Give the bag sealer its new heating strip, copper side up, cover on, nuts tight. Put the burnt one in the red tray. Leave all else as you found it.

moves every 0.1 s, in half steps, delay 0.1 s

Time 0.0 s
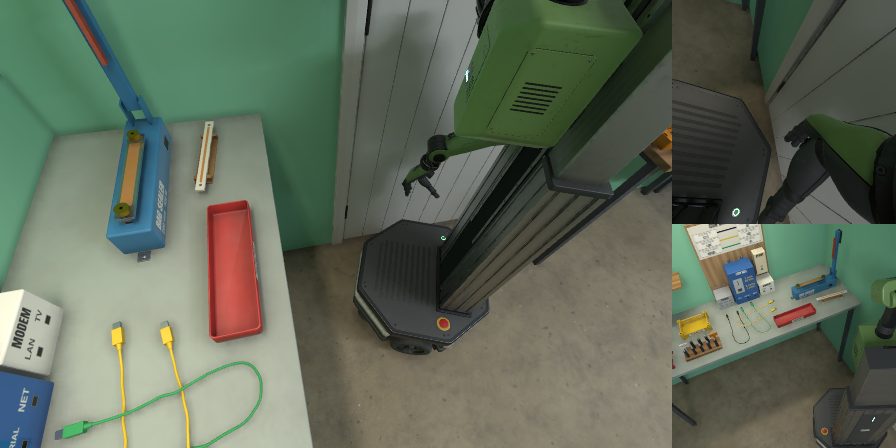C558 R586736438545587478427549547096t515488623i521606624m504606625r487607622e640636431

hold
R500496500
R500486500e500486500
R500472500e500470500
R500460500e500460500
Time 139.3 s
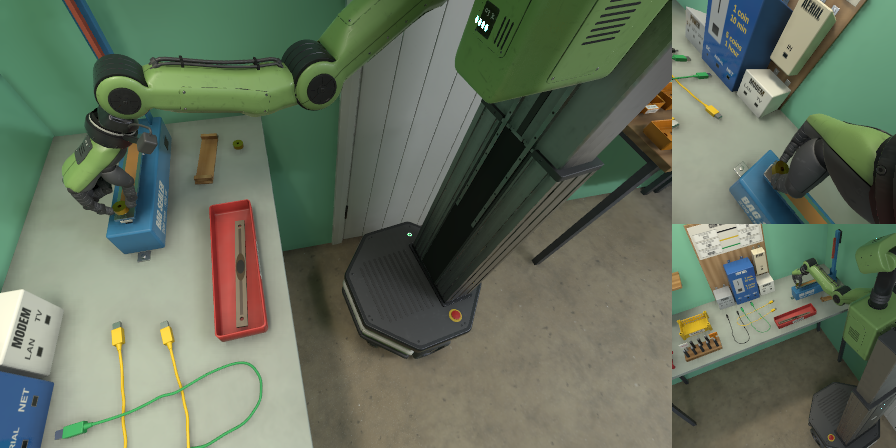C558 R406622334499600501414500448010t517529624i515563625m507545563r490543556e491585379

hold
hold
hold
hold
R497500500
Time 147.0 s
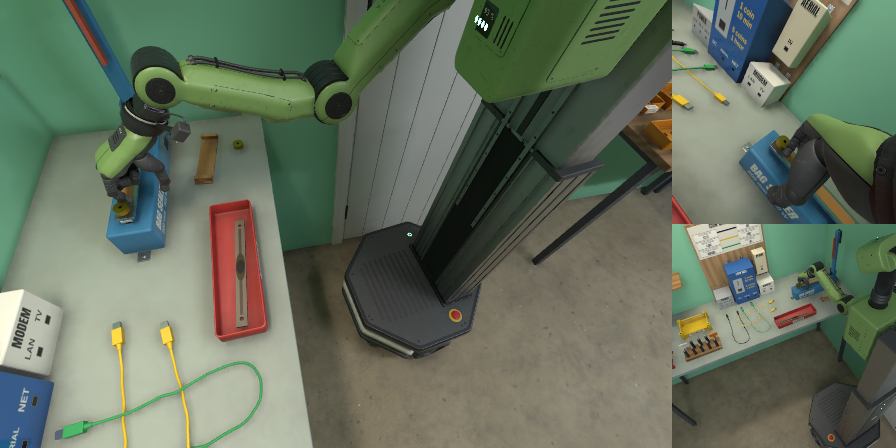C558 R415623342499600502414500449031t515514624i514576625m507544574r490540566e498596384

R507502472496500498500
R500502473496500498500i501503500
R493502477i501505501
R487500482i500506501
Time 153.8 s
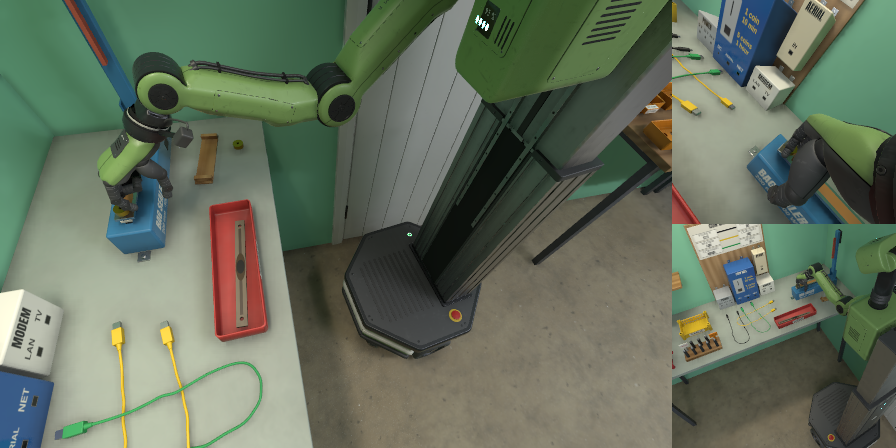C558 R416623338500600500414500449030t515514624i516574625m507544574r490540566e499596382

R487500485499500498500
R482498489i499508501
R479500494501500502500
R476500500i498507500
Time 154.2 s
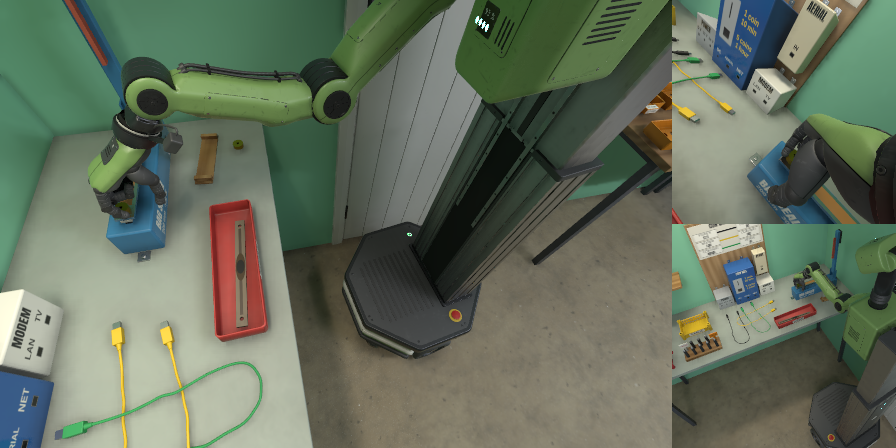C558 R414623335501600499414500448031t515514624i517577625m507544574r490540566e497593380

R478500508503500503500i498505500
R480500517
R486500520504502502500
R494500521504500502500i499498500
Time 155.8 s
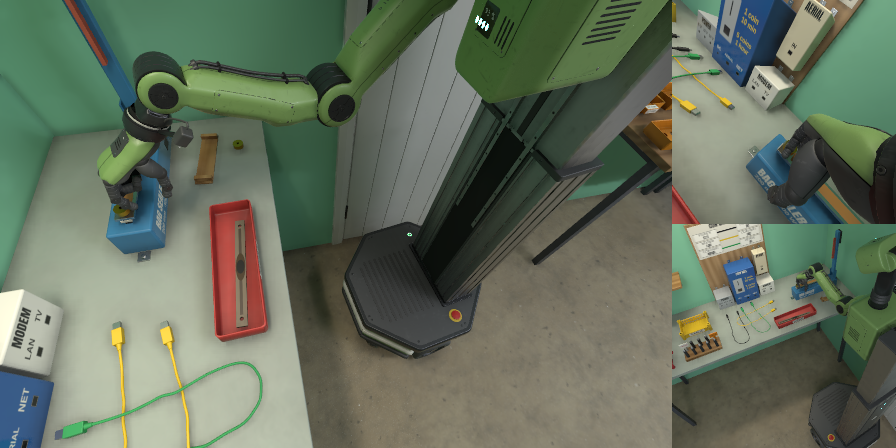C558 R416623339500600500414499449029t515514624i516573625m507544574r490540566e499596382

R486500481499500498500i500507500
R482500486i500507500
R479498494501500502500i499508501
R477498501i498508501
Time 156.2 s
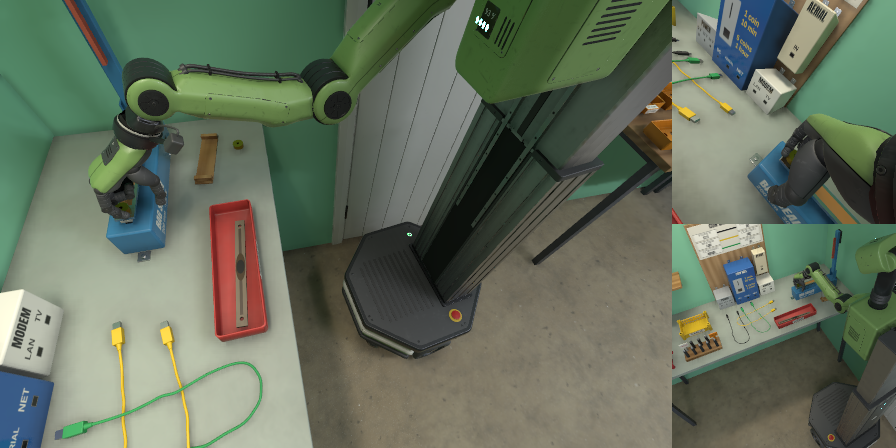C558 R414624335501600499414500449031t515514624i517577625m507544574r490540566e497593380

R475498508503500503500
R479500513
R488500511
R498500504500500500500i499499500
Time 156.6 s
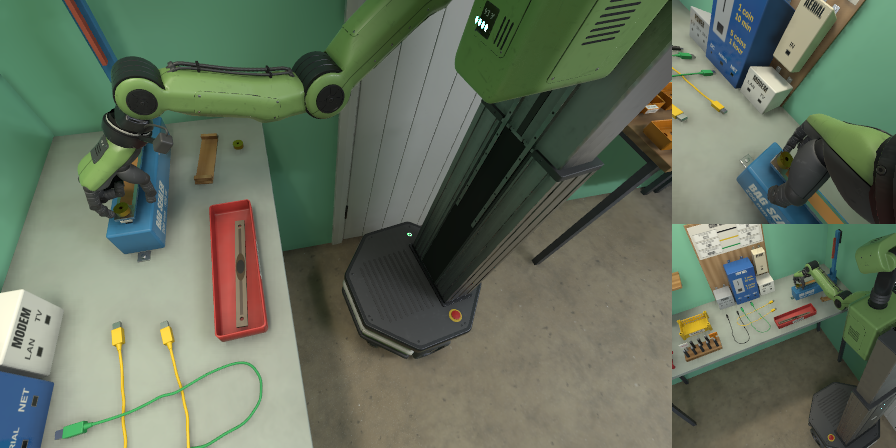C558 R410624336499600501414500449034t515514624i515584626m507544574r490540566e494590381

Ri499497500
hold
Ri500496499
Ri500495499
Ri501495499
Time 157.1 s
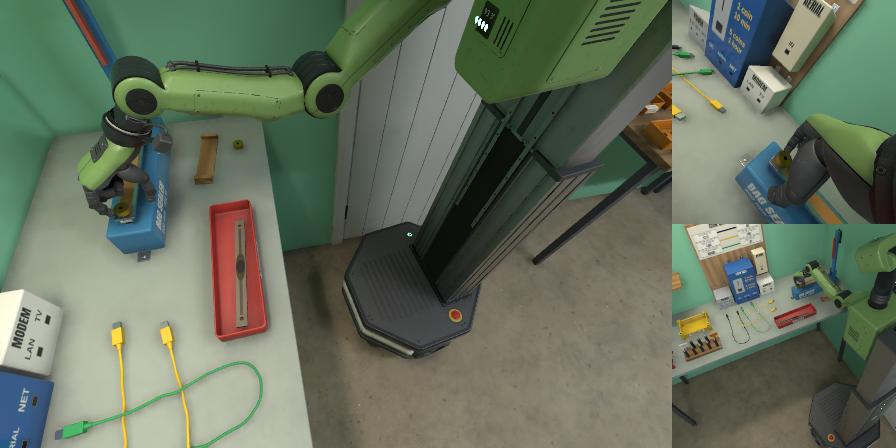C558 R409624337499600501414500449034t515514624i514583625m507544574r490540566e494590381

R500498503500500500500i501494500
R498498510501500502500i501494500
R499498517503500500500i501493500
R503500521503500500500i501493500
R508500522
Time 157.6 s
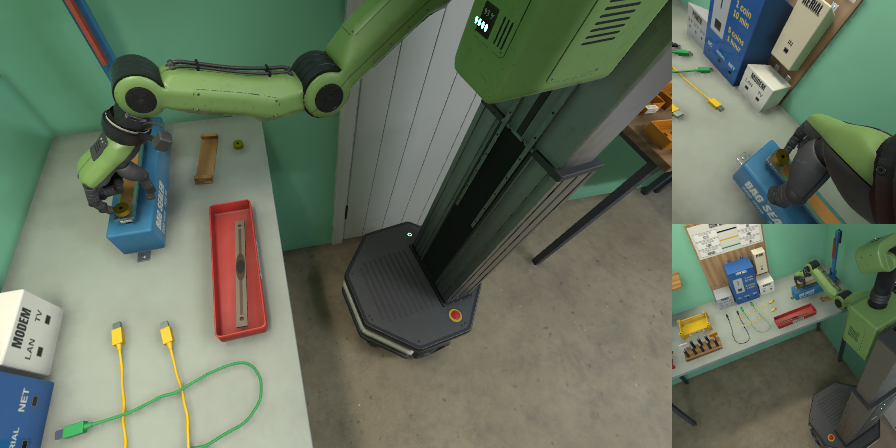C558 R409623338499600502414500449034t515514624i515582625m507544574r490540566e494590382

R516502518501500502500i500492500
R520500514i501491500
R525500507i501491500
R524500497499500498500i502493500
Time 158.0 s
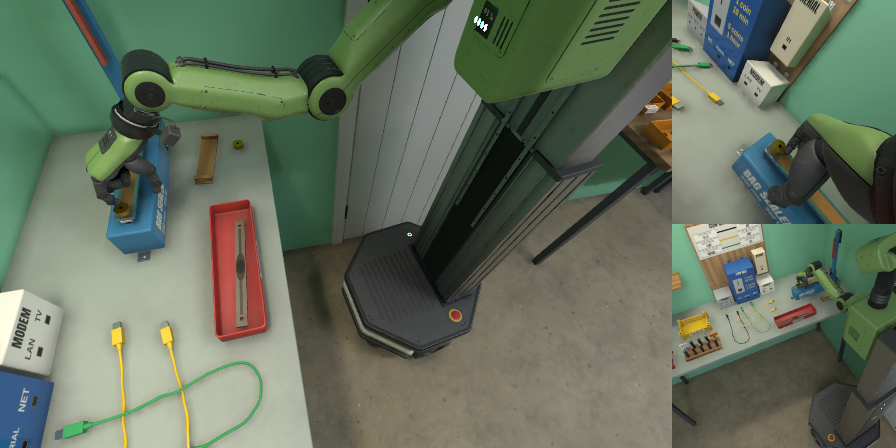C558 R411624342498600503414499449033t515514624i514580625m507544574r490540566e496594384

R522500489497500497500
R517500485497498497500i501500500
R513502481497498497500i500502500
R507500481496500498500i500504500
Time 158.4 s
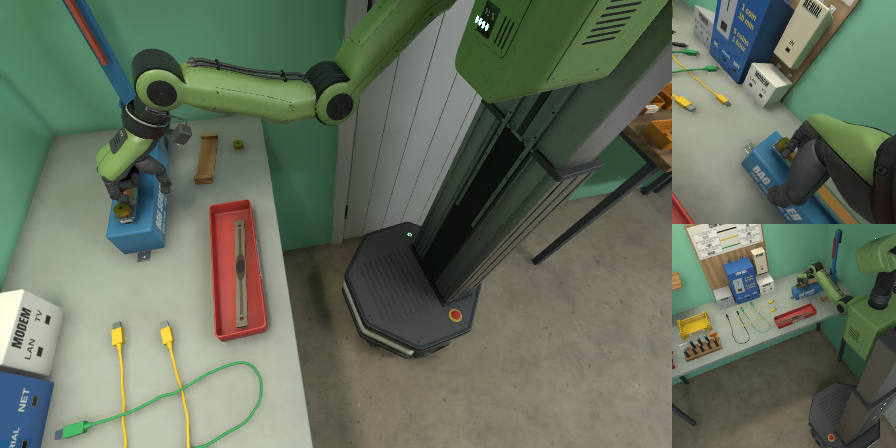C558 R415623341499600501414500449029t515514624i516573625m507544574r490540566e499596383

R500498479496500498500i499506500
R493500480i499507500
R485500483i499508500
R481500487i499508500
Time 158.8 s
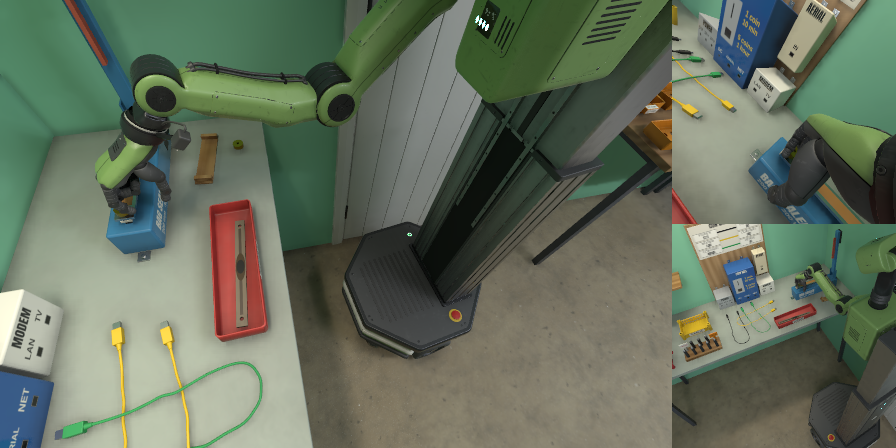C558 R416624337500600499414500449030t515514624i516574625m507544574r490540566e499595381

R476500494i499509501
R476500503501500502500i499508501
R477500510504500502500i499506500
R480500517i499503500
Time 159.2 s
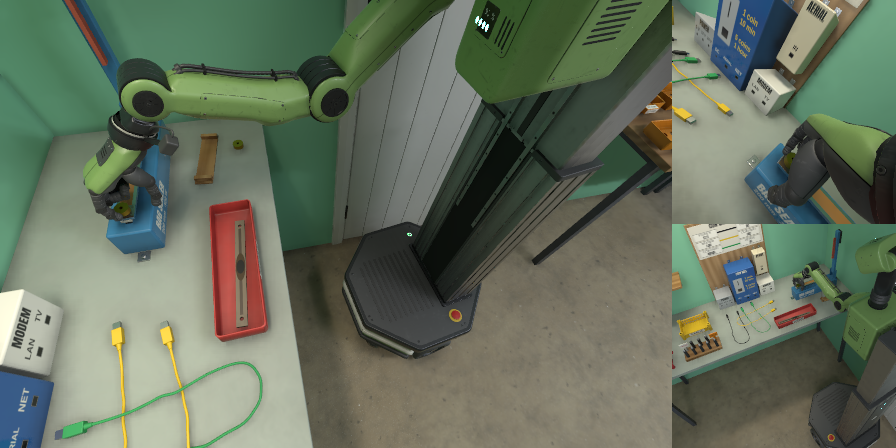C558 R412624334500600500414500448033t515514624i516581626m507544574r490540566e496591380

R487498519503502503500i500499500
R494500521503500503500i500496500
R502500520i500495500
R507500520503500500500i500495500
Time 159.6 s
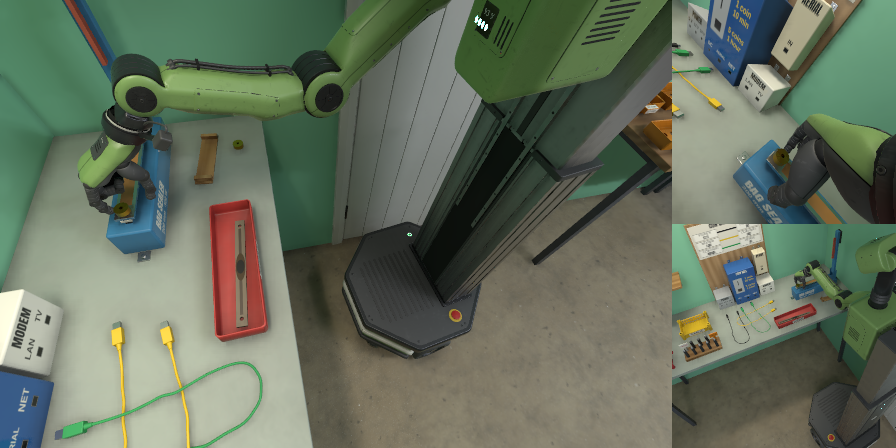C558 R409623338498600502414500449035t515514624i515584626m507544574r490540566e494590382

R513500518i500494500
R520500514i501493499
R525500507i501492499
R524500500499500498500i502491500
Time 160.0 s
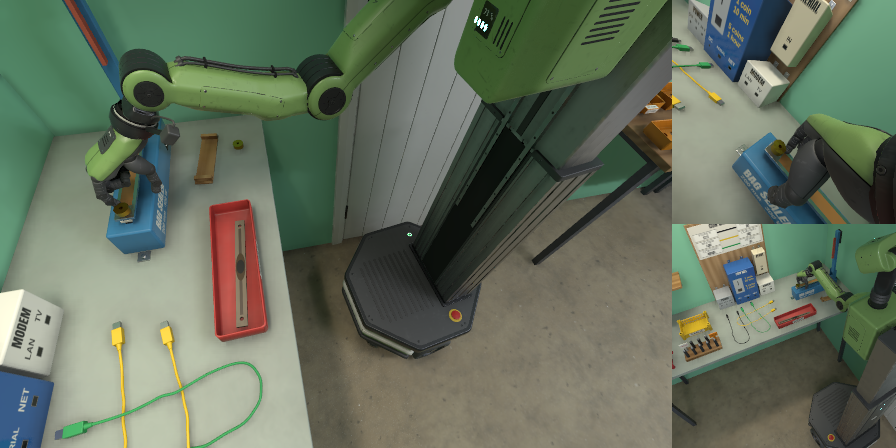C558 R411623342498600503414500449035t515514624i514584625m507544574r490540566e496594384

R525500489
R518500481496498498500i502497500
R513502478i501501500
R506502479496500498500i500503500
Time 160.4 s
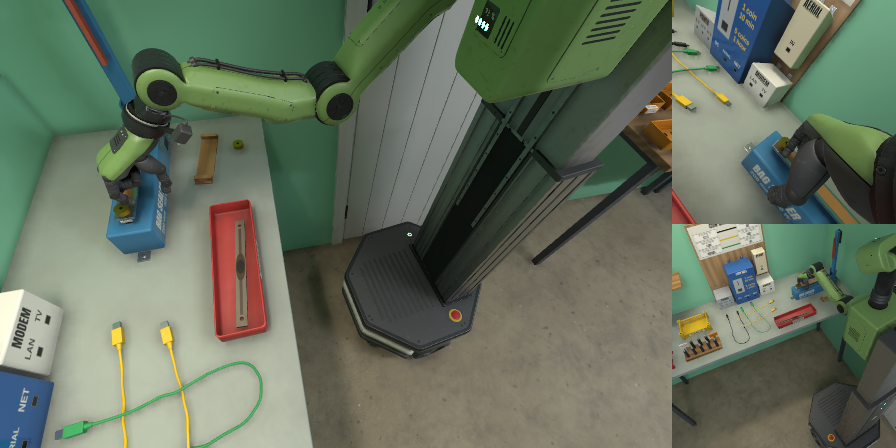C558 R415623341499600502414500449030t515514624i515574625m507544574r490540566e499596383

R500502479497500497500i500505501
R493500477497500497500i500506501
R489500472
R484500469497500500500i499508500
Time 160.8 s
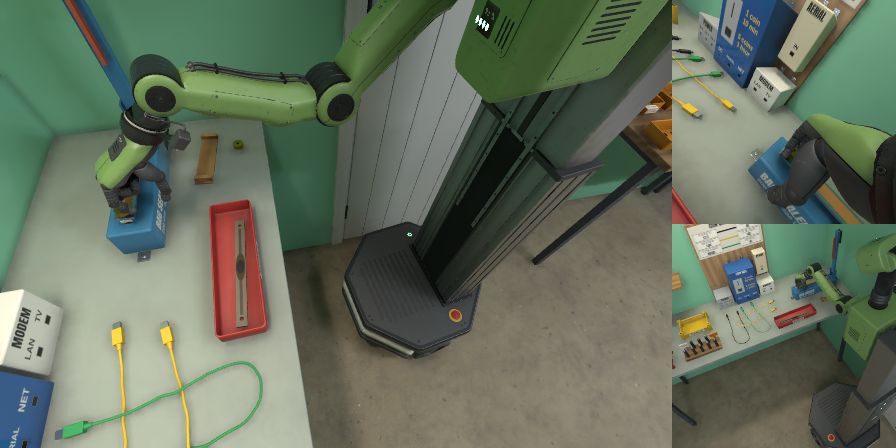C558 R416624337501600499414500449029t515514624i516574625m507544574r490540566e499595381

R476500479i499503500
R466500492501500502500i499500500
R464500508504500502500
R466500516505500503500
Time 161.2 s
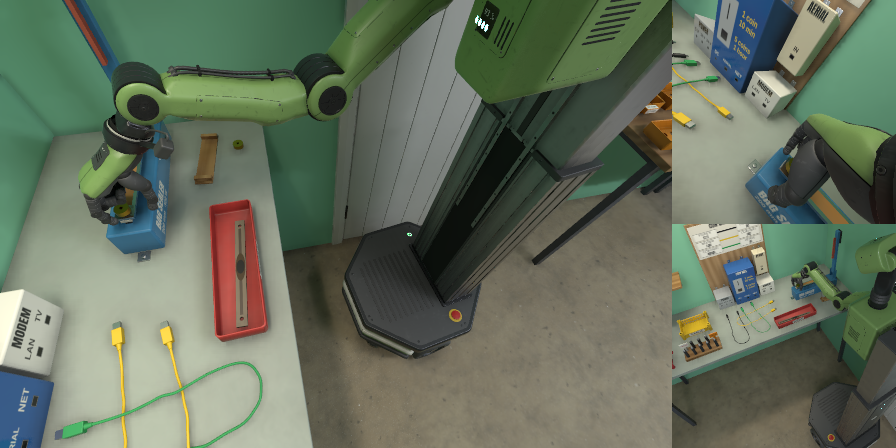C558 R411624332501600499414500448033t515514624i515581626m507544574r490540566e494589379

R476500513i500499500
R489498502
hold
hold
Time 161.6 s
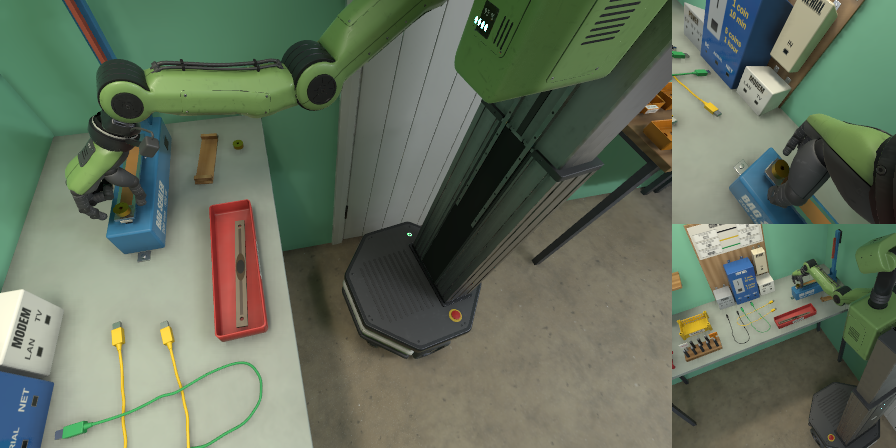C558 R406624334499600501414500449032t515514624i515580626m507544574r490540566e491585380

R500500500
hold
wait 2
R502502499503494503500t500505500i500495500
R503502500507488505500
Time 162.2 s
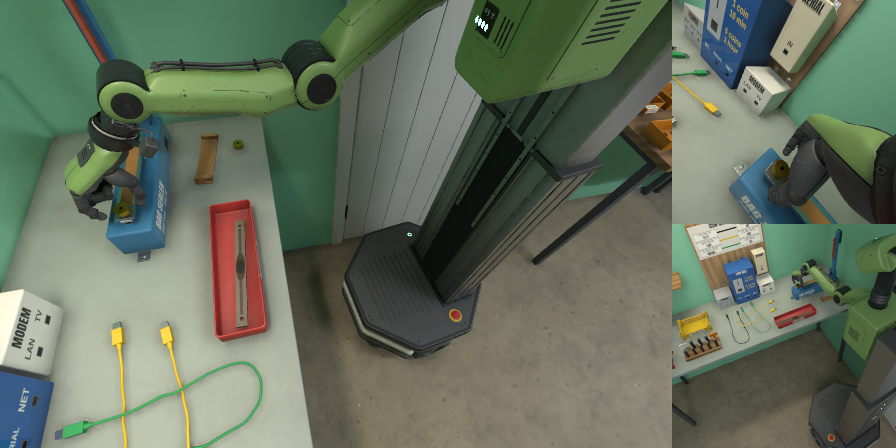C558 R406624334499600501414500449032t515514624i515579626m507544574r490540566e491585380

R504502499511482506500t500505500i500494500
R503500497514476509500t500504500i500494500
R503500497513474512500t500504500i500494500
R503500497513476512500t500504500i500494500
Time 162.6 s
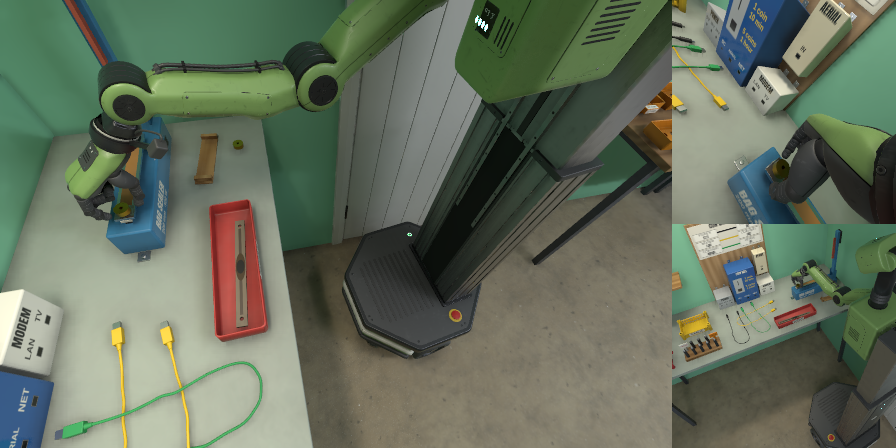C558 R406624334493599508422500438024t515519624i515573626m507544574r490540566e491585379

R503502497511480509500t500504500i500493500
R502500499509486508500t500504500i500493500
R500500500504492505500t500504500i501493500
Rt500504500i500499499
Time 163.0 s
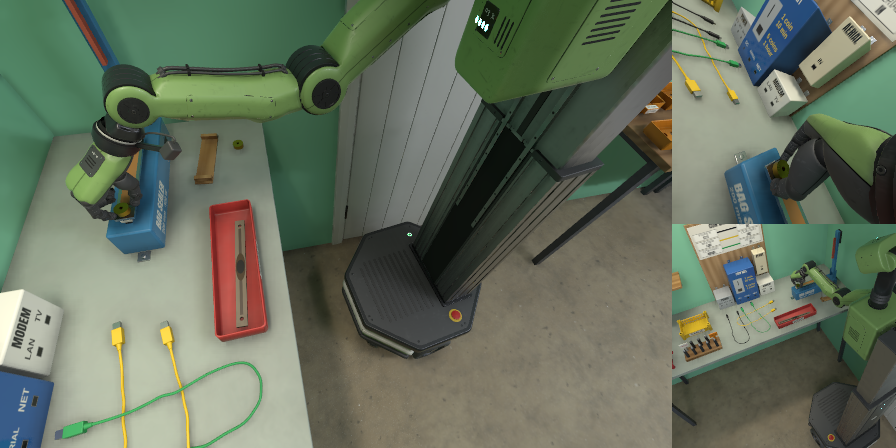C558 R406624334484598515432500427015t515524624i515565626m507544574r490540566e492586379

R501500502495510494500t500504500i500500499
R500500503489522488500t500505500
R495500504481534485500t500505500
R495500504477542483500t500502499i500496499
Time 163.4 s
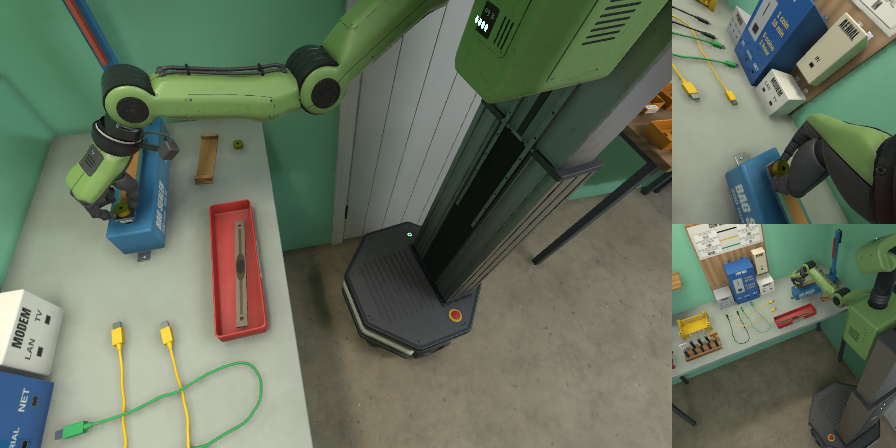C558 R406624334488599512427500431011t515528625i515565626m507544574r490540566e492586379

R497500505473548481500t501508497i501490497m500500498r500500499
R497500505469552482500t503515495i503484495m500500497r500500497
R498500507467550486500t504517495i503482495m500500497
R499500508468546491500t504517495i502484495m500500497r500500497
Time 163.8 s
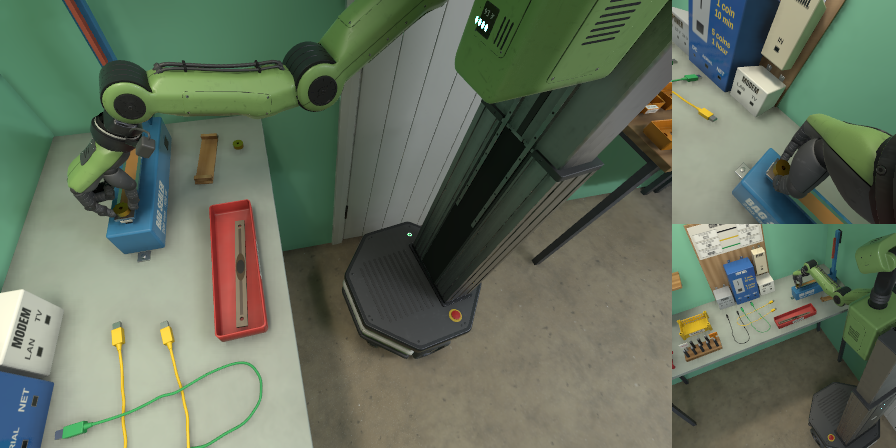C558 R406624334503600493408500460010t513529624i515564625m507544573r490540564e491586380

R499500508473538494500m500500497r500500497
R501500507479528494500t506517495m500500497
R501500507489516496500m500500497r500500497
Rt503515496m500500497r500501497
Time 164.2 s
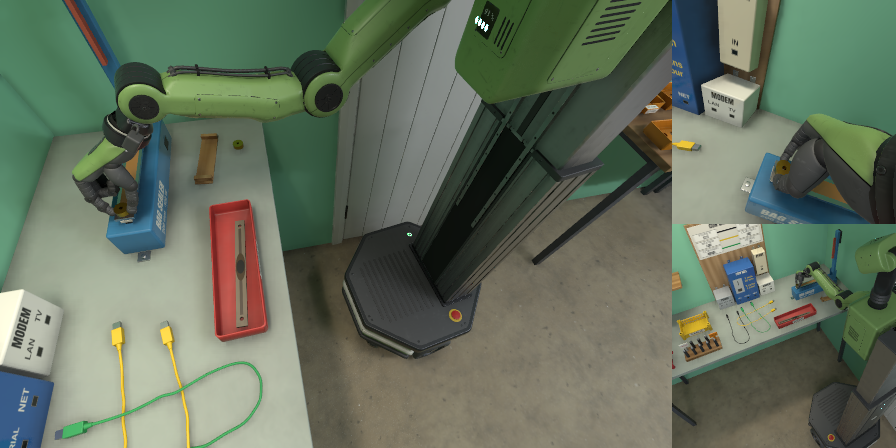C558 R406624334503596472401500487008t515531624i515564625m507544569r490540561e494591383

hold
R500500506m500500497r500501498
hold
R500500506503498500500t502511497i502488496r500501499
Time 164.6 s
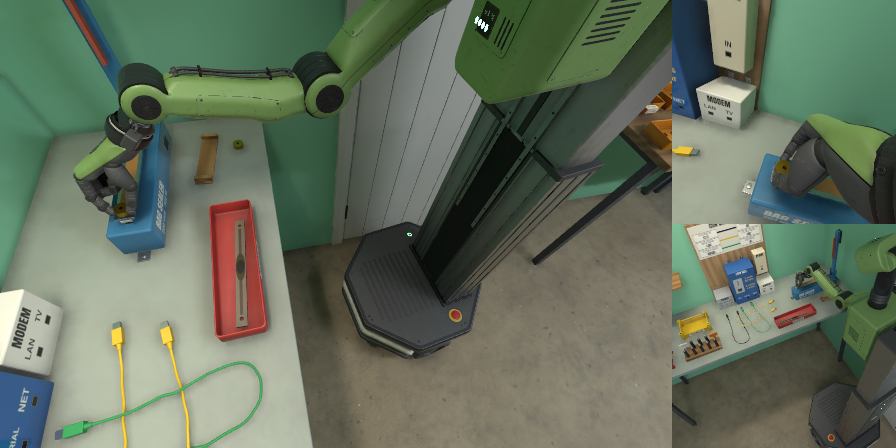C558 R406624334503595470401500490008t515531624i515564625m507544565r490541557e494591383

R500500506508490501500t501504499i501496499m500500501r500500501
R500500503515482502500t500499500i500501500m500500502
R500498500522470504500t499498500i499502500
R499498498528460507500t499497500i499503500
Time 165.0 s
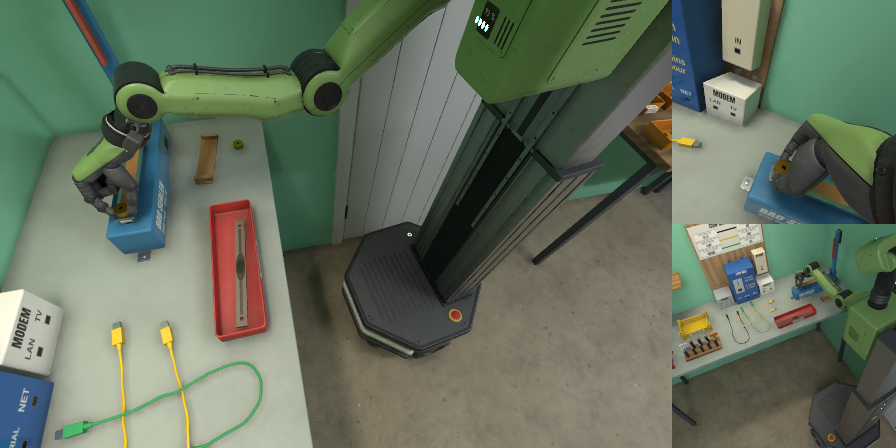C558 R406624334504597478402500481010t516530624i516566626m507544566r490541558e493590382

R500498497532454512500t499496500i500503500
R502500496530452513500
R502500493527454516500m500500502r500499502
R503500492524458516500t500498500m500499505r500499505
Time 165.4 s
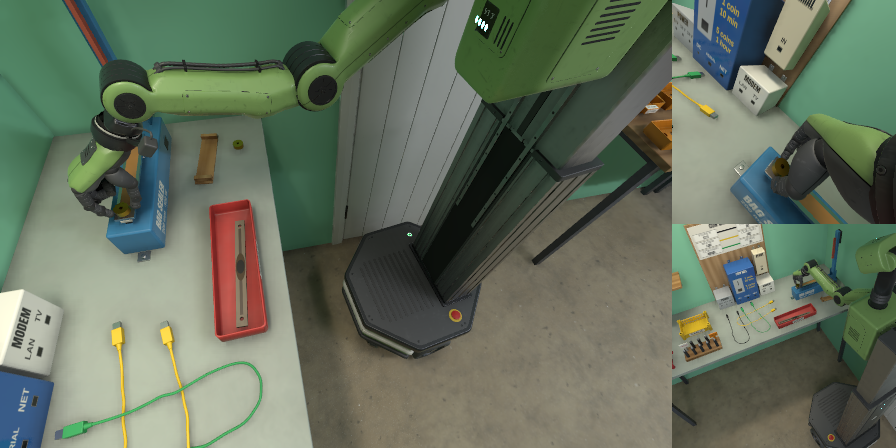C558 R406624335499600501414500449016t515526624i515569626m507544566r490541558e491586380

R505500493519466513500m499500506r500499506
R505498496512476511500m499500505r500500505
R502500499507488508500r500500503
Rm500500502r500500502
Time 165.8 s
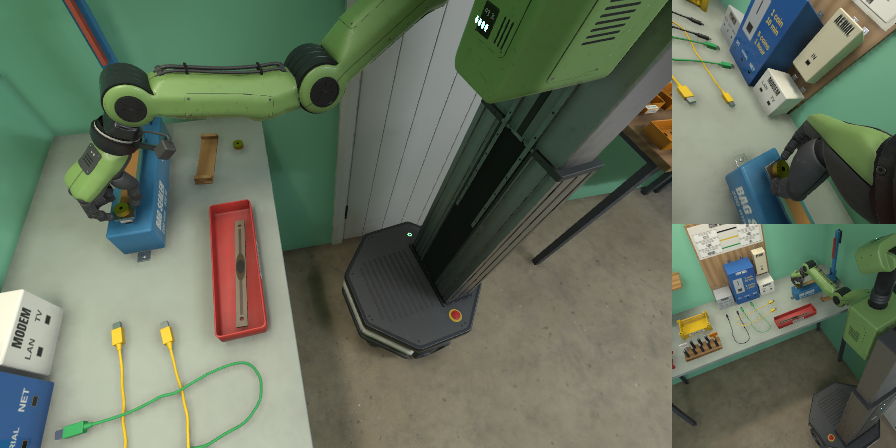C558 R406624334488599512427500431017t515524624i515570626m506544572r490540564e492586379

R498500501
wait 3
Rt500504501i500494500
hold
Rt500505500i500494500
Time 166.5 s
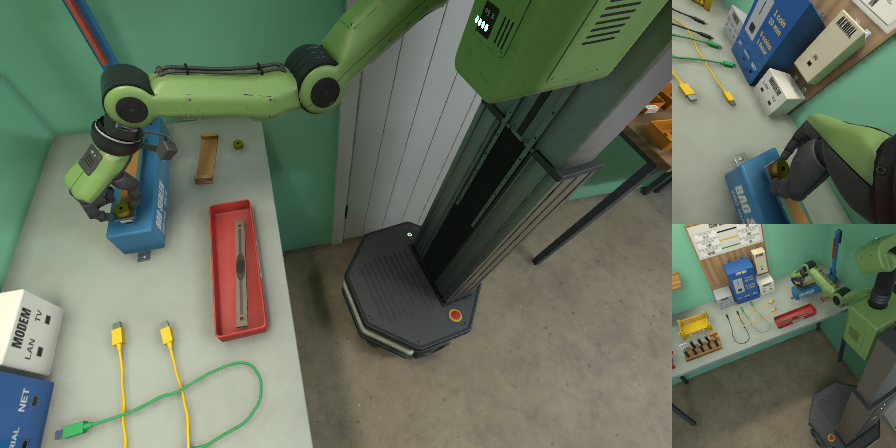C558 R406624334488598512428500431016t515525624i516569626m506543574r490540566e492586379

Rt500506500i500496500
Rt500506498i500494498
Rt501516495i502484494m500500498r500500498
Rt502525491i504474490m500500497r500500497
Rt502528489i505472488m500500497
R501498502497504497500m500500497r500500497
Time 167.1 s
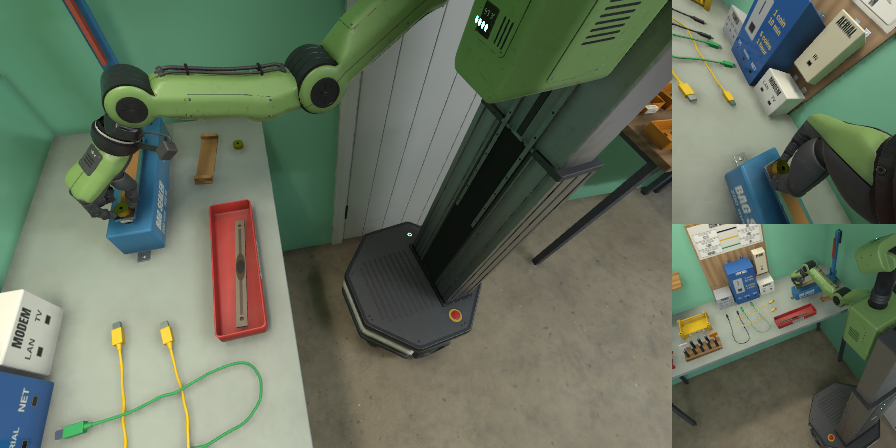C558 R406624334488599512428500431009t516530624i515563625m506544572r490540564e492586379

R501498502495512494500m500500497r500500497
R498500501488520489500m500500497
R498500501484530488500t503527489m500500497r500500497
R500498503480534486500
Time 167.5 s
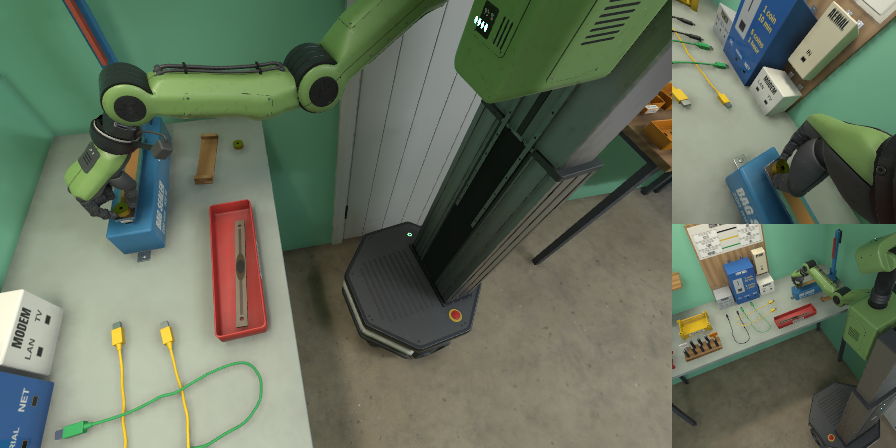C558 R406624334493599508422500437008t514530624i517563625m506544568r490540561e491585379

R498498504480536486500t506527489m500500497r500501497
R498498504481532490500
R498498504483526493500t509527489m500500497
R500498503490516495500t509527490m500501498r500501499
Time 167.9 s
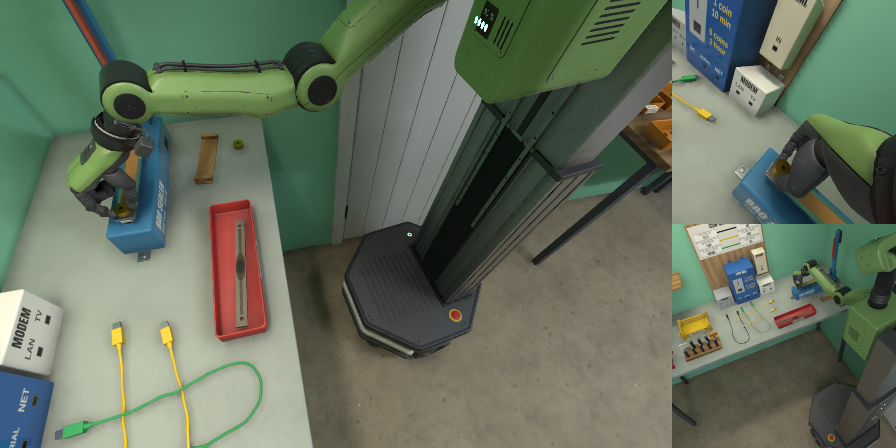C558 R406624334502600494409500459007t512531624i518563625m506544565r490541557e491586380

hold
hold
R500498500501498502500t506521493i501479492r500501499
R502498499504494502500t502507498i500493498r499500500
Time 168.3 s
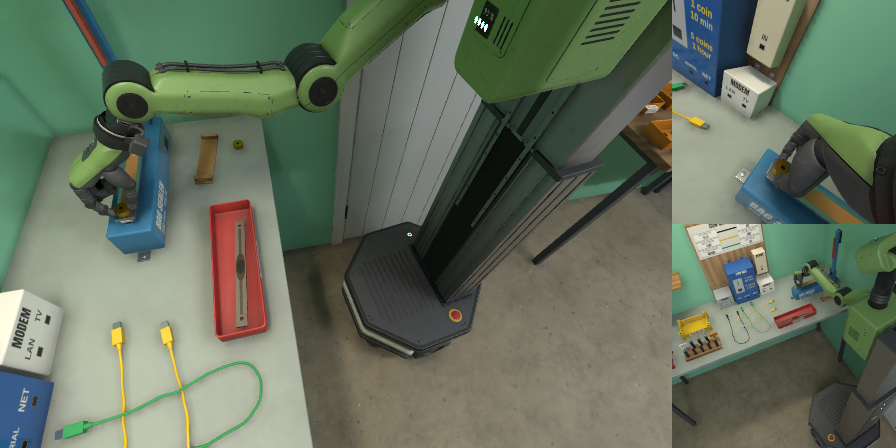C558 R406624334504599489406500466008t513531624i518563625m506545563r490542556e491587381

R502498499507488502500t499500500i501501500r500499500
R502498499508486503500t499498500i501502500r500499501
R502500499510486505500t499497500i501503500
R502500499510486505500t500496500i501503500
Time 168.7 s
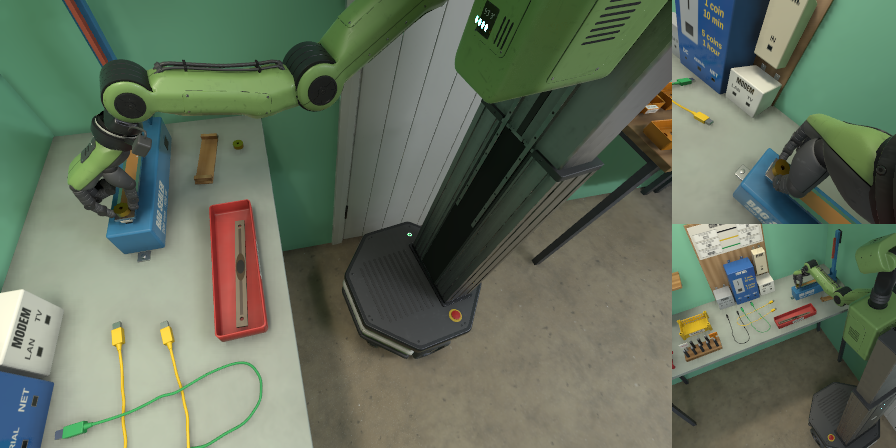C558 R406624334503600494409500459012t513528624i518565626m506545563r490541556e491586380

R502500496508488503500t501495500i499504500m500499505r500499504
R502500496505490503500t502497500i498502500m500500506r500499505
R502500499m500500506r500499506
Ri498500500m500500506r500500505
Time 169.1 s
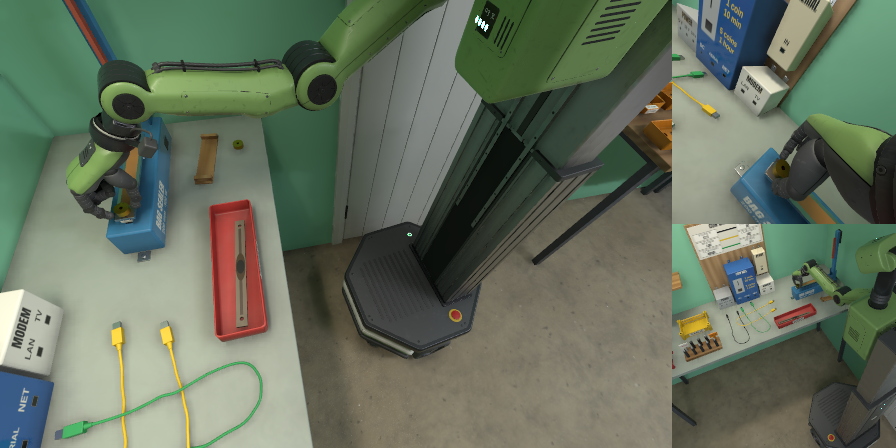C558 R406624334500600500413500451018t514524624i517569626m506544567r490540560e491585380

Rm500499505r500500504
hold
Rt501504500i500495500m500500502
Rt500505500i500494500
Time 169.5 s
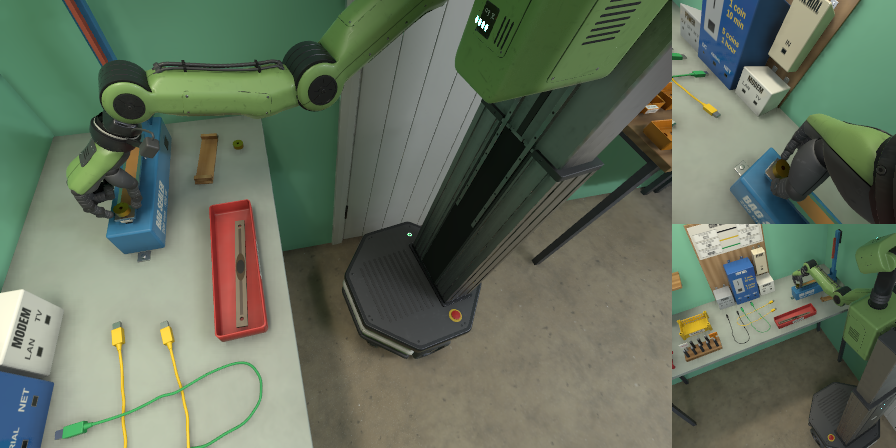C558 R406624334500600500413500450018t515524624i515570626m506543573r490540565e491585380

Ri500494500
Rt500504500i500496500
Rt500504500i500499499
Ri501493498
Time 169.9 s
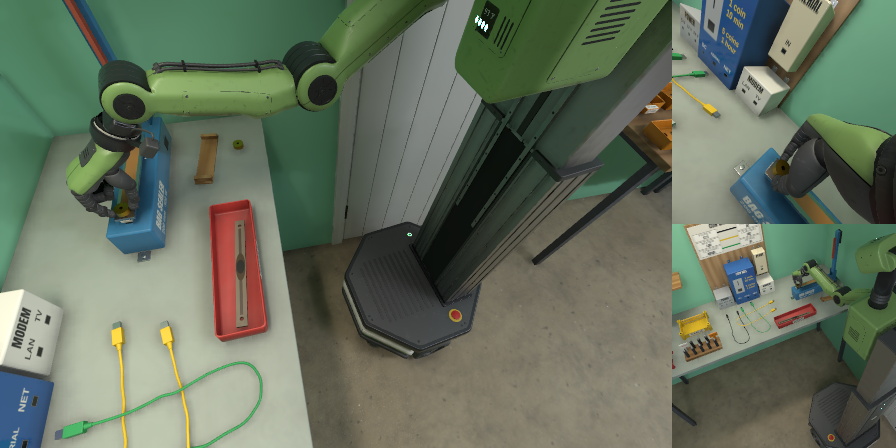C558 R406624334500600500413500450011t515529624i515565626m506544574r490540566e491585380

Rt501513496i502482495m500500498r500500498
Rt502523491i504473490m500500497r500500497
Rt503527489i506471487m500500497
R501500502495508497500t503527489i506470487m500500497r500500497
R500500503489518494500m500500497r500500497
R500500503485526492500m500500497
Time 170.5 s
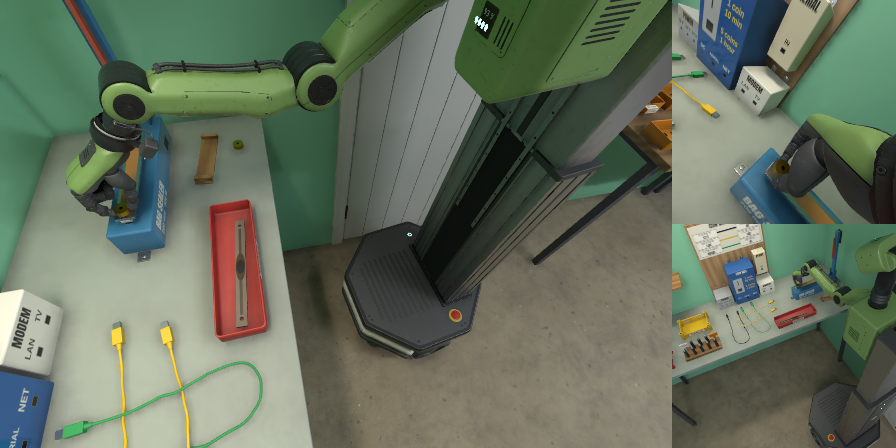C558 R406624334500600498412500452008t515530624i515563625m507544571r490540562e491586380

R500500506479532492500i505471488m500500497r500501497
R501500507476536491500
R501500507475534493500m500500497r500501497
R501500504478528496500
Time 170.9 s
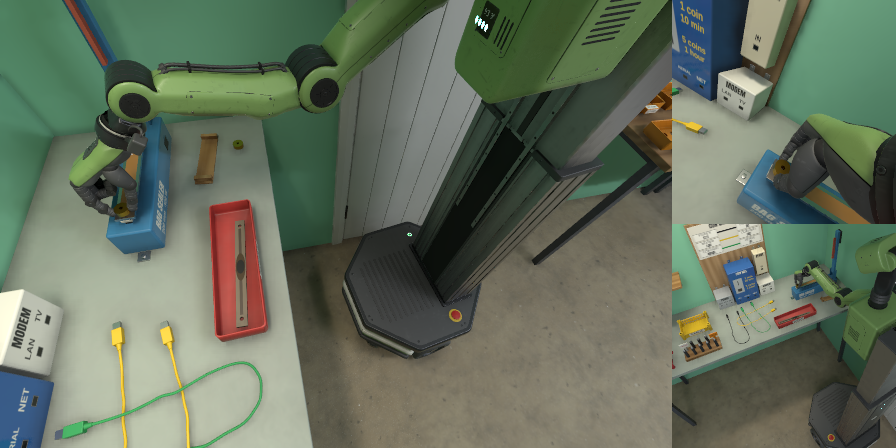C558 R406624334504598483404500473008t513531624i517563626m507544567r490541559e492588382

R501500504485522498500t507526490m500500497r500501498
R500500503490512498500
hold
Rt509526490m500501499r500501499
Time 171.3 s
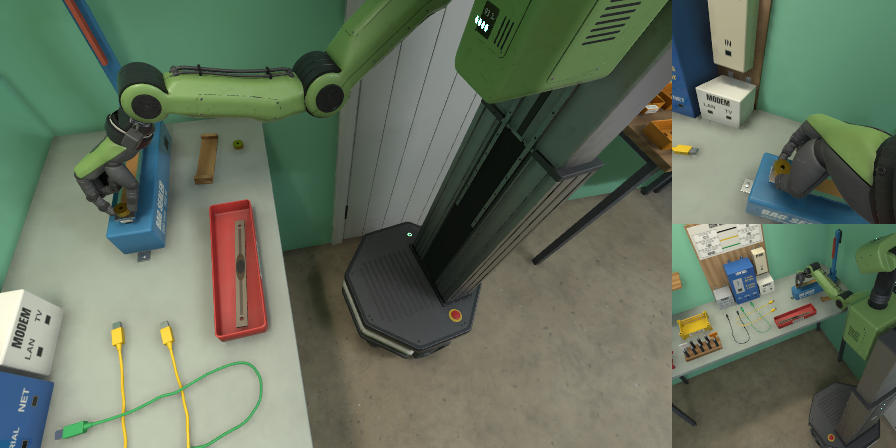C558 R406624335503596471401500490007t512531623i518563626m507544564r490542556e494591383

hold
R500500500503498500500t507520493i502477491
R500498500507490502500t502507498i500492498
R500498497515482502500t499499500i499501500m500499501r500499501
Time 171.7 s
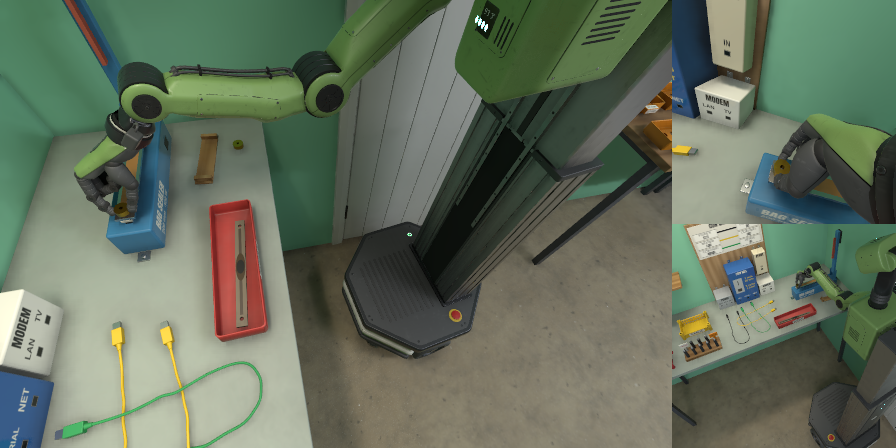C558 R406624335503596471401500489008t513531624i519563626m507545563r490543555e494591383

R502498493522470504500t498498500i499502500
R502500493528462507500t498497500i499503500
R502500493529456512500t499496500i500503500
R502498493530454513500t501495500i499505499m500499504r500499504
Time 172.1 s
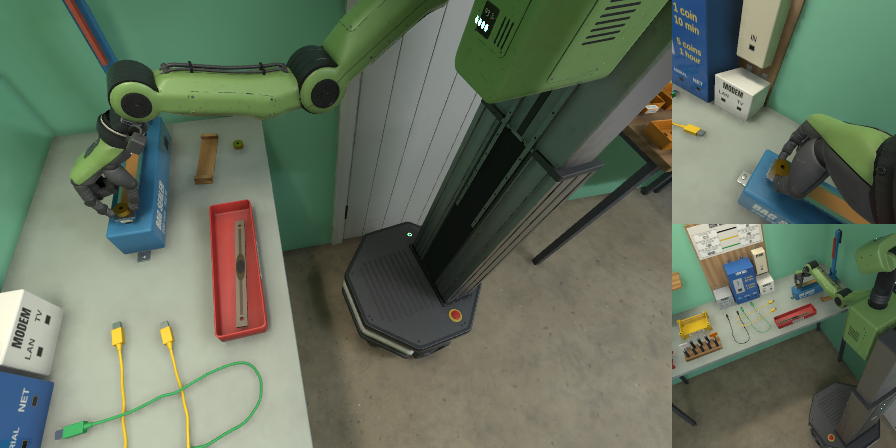C558 R406624335504599487405500469012t513528624i519566627m507544564r490542556e492587381

R502498493527456513500t502497500i498503499m500500506r500498506
R503500495524458516500i497502499m500499507r500498506
R505500496519466515500i498500500m500500506r500499505
R503500497513476512500t501500501r500500504
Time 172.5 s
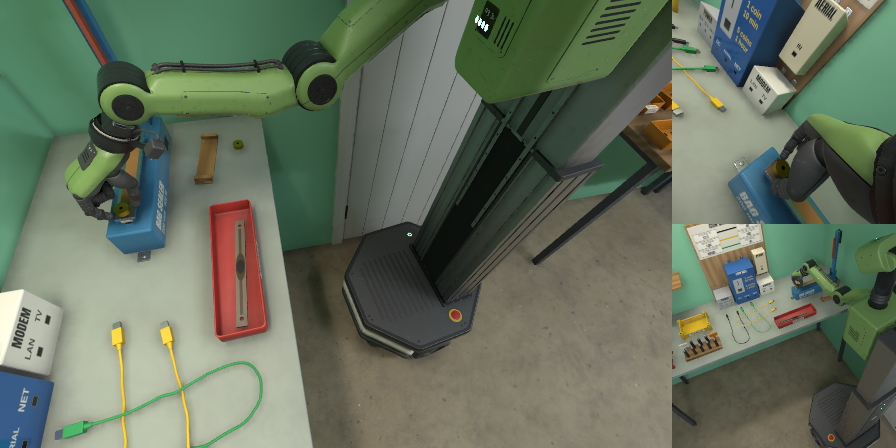C558 R406624334494600507420500439018t514524624i516570626m507543570r490540562e491585379

R502500499507488505500
R502500499503496500500m500501501
R500500500
hold
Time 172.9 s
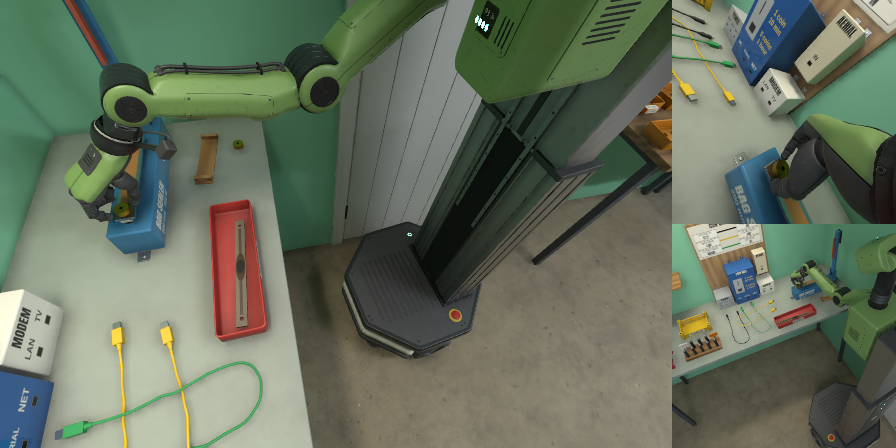C558 R406624334488599513428500431018t515524625i516570626m507543573r490540566e492586379

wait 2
Rt500506500i499494500
hold
Rt500506500i500493500
Rt500501500i500495500
